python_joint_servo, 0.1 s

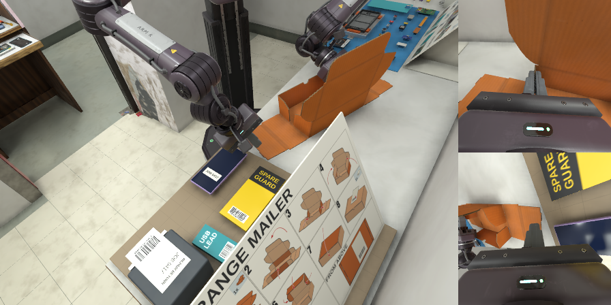R joints 81 45 -98 76 -62 26 115, 539 -184 63, -7 50 -86, 12 -85 -51, 0. L joints 69 38 -114 112 -52 -97 172, 490 188 62, 87 33 -37, 35 -94 -1, 2. Torso joints 732. Base. Camera 995 -384 627, -62 17 -77, 39 92 -11
right.servo_j([1.422, 0.786, -1.718, 1.319, -1.082, 0.445, 2.007])
right.gripper.move(0.000)
left.servo_j([1.208, 0.659, -1.990, 1.961, -0.916, -1.698, 3.001])
left.gripper.move(0.002)
torso.move(0.732)
base.move(0.000, 0.000, 0.000)

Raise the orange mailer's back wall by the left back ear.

right.servo_j([1.415, 0.789, -1.733, 1.290, -1.078, 0.456, 1.975])
left.servo_j([1.216, 0.656, -2.005, 1.960, -0.894, -1.697, 2.991])
left.gripper.move(0.000)
torso.move(0.731)
